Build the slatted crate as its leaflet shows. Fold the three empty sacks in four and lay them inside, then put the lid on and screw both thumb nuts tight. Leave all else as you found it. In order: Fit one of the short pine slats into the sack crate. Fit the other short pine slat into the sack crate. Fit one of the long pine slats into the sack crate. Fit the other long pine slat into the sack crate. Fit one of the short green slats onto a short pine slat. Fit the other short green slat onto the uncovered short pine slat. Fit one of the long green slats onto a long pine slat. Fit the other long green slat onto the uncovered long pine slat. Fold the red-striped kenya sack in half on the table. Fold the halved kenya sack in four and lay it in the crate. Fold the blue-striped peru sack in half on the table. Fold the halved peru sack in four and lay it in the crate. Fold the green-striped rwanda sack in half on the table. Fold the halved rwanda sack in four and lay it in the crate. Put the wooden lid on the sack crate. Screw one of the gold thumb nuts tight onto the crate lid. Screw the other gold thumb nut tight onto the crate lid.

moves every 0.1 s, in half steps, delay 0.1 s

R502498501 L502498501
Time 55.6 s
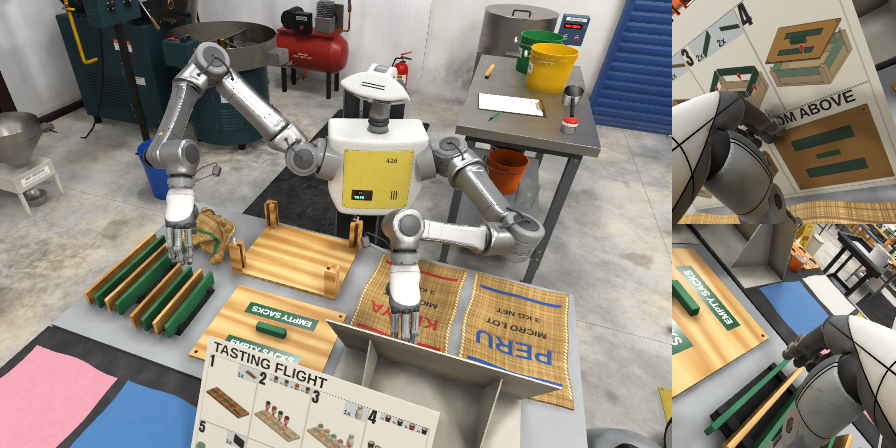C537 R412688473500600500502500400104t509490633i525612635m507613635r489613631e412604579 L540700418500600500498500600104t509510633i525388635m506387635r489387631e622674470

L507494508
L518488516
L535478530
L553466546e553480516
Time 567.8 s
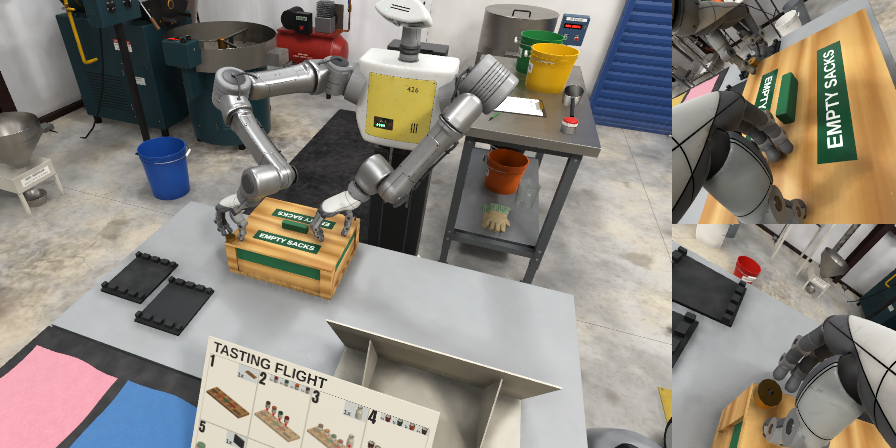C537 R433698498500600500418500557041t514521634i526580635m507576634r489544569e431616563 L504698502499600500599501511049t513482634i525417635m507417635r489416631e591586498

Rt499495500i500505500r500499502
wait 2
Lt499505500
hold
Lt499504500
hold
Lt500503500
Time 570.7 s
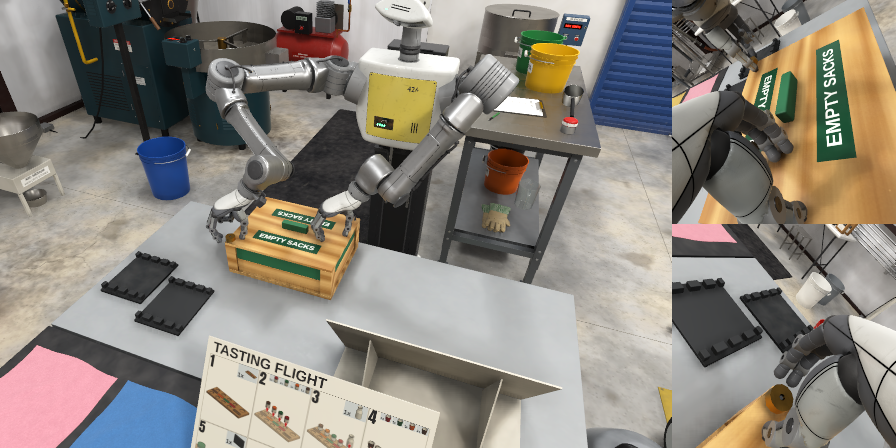C537 R432698495500600500400500494045t514520634i526582635m507582635r489544571e424614573 L505698502499600500599501511051t513484634i525417635m507417635r489416631e591586498

hold
Rt500502500i500498500m500498500
Rt501506500i500495500m500494500 Lt501496500
Rt501509500i500491500m500491500
Rt502511500i500490500m500489500 Lt501495501
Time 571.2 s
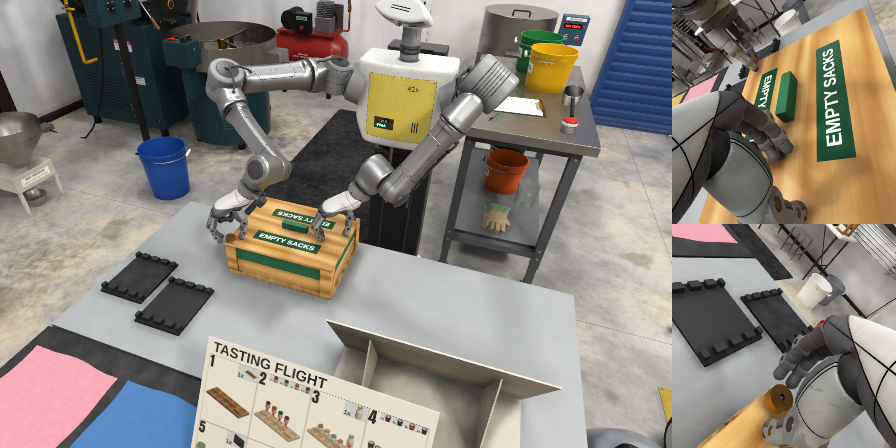C537 R432698495500600500400500494038t514524634i526578635m507578635r489544571e424614573 L505698502499600500599501511051t513483634i525417635m507417635r489416631e591586498

Rt502510500i500489500m500495500
Rt501503500i500495500m500494500
Rt500499500i500500499m500498499 Lt501495500
Rt501517494i499492497m499490496r500500498
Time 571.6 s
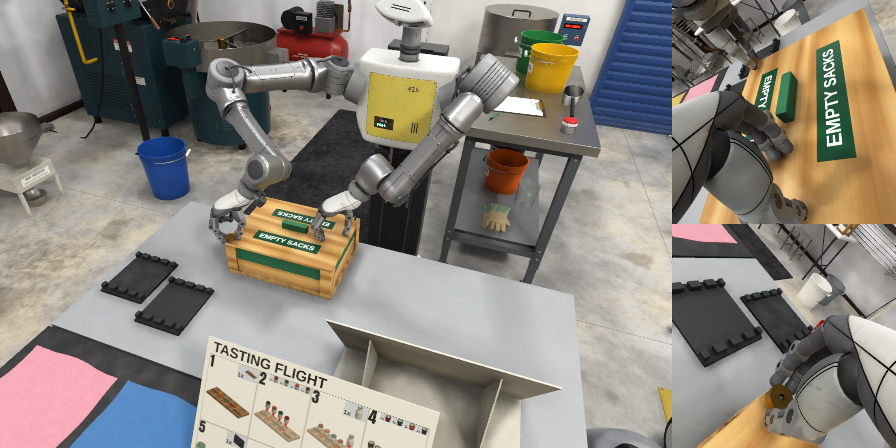C537 R432698495500600500400500494022t515531634i526569636m507570636r489544571e424614573 L505698502499600500599501511050t513483635i525417635m507417635r489416631e591586498

Rt504533486i498484494m499483492r500500497
Rt503530488i498486495m499485493r500500497 Lt501494499
R502498501t503529488i497486495m499484493r500500497
Rt503529489r500500497
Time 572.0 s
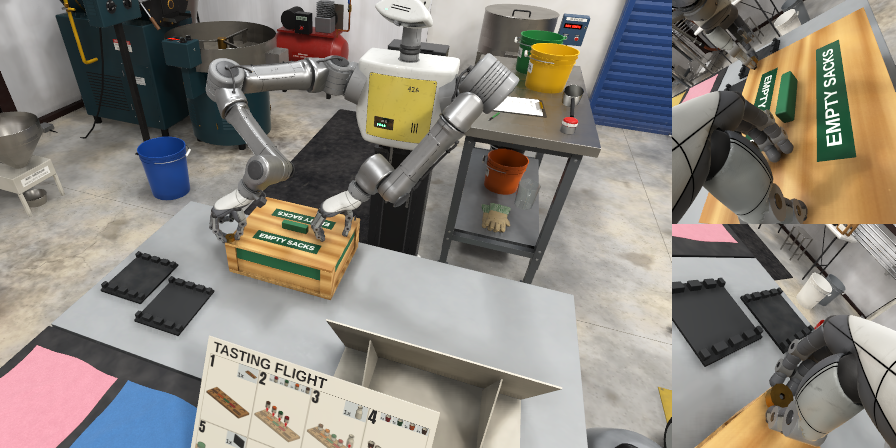C537 R432698495500600500400500494018t516534633i526568634m506568635r489544568e424614573 L505698502499600500599501511050t513483635i525417635m507417635r489416631e591586498

Rt502527489i497486496m500485494r500500497
Rt502526490i498487496m500486494r500500497
Rt502528489i498486496r500501497 Lt501494499
R502498501500502500500t502525491i498488496m500487495r500501497
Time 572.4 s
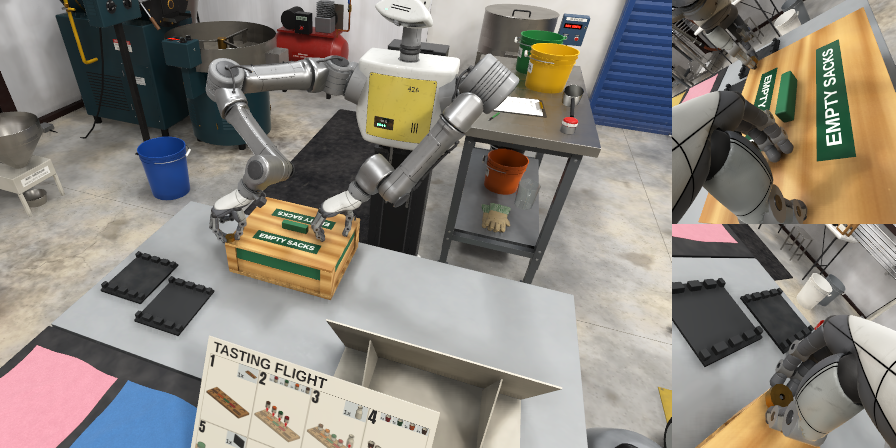C537 R432698495500600500400500494018t516534633i526568635m506568635r489544564e424614573 L505698502499600500599501511050t513482634i525417635m507417635r489416631e591586498

R502498501500506500500t501524491i498489496m500488495r500501497e506494492
R502498501500512500500t501522492m500489495r500501498
R502498501500520500500t501521493i498490497m500489496
R502498501500526500500t501522492m500489495r500502499
